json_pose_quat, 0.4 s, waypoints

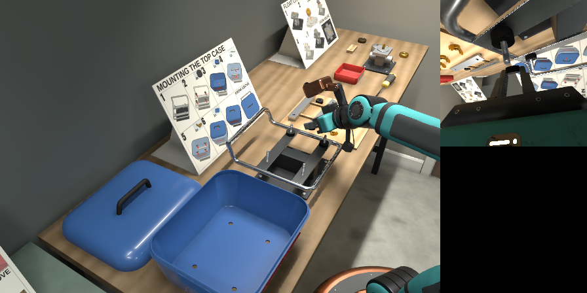R 441 -231 106, 72 -34 -60, 42 91 0, 26. Camera 164 787 786, 41 -69 -60, -86 -51 0
{"arm": {"position": [0.441, -0.231, 0.106], "rotation": [0.434, 0.193, 0.874, -0.098], "gripper": 0.026}}

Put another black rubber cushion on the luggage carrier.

{"arm": {"position": [0.497, -0.060, 0.131], "rotation": [0.444, 0.057, 0.894, -0.025], "gripper": 0.016}}
